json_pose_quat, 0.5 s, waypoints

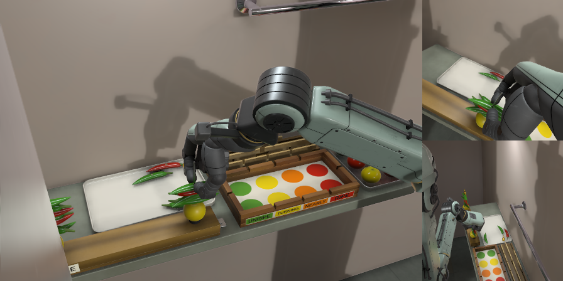R 488 156 798, 13 24 -96, 81 -58 -4, 2, tips 22 41 128, 24 71 130, 8 54 76, -13 51 68. Camera 167 623 1296, 43 -70 -57, -85 -53 1
{"arm": {"position": [0.488, 0.156, 0.798], "rotation": [0.081, -0.882, -0.449, -0.113], "gripper": 0.002, "thumb": [0.022, 0.041, 0.128], "index": [0.024, 0.071, 0.130], "middle": [0.008, 0.054, 0.076], "ring": [-0.013, 0.051, 0.068]}}

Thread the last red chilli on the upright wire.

{"arm": {"position": [0.490, 0.155, 0.862], "rotation": [0.081, -0.885, -0.443, -0.115], "gripper": 0.011, "thumb": [0.022, 0.037, 0.128], "index": [0.023, 0.077, 0.130], "middle": [0.008, 0.053, 0.085], "ring": [-0.013, 0.048, 0.077]}}
